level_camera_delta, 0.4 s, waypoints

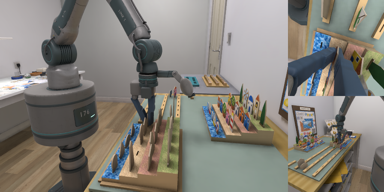R 10 278 602, 0 100 0, 98 0 -20, 2. Base. Camera 335, -1 29 96, 100 3 0

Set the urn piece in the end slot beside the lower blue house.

R500500500500500500515 B500500500
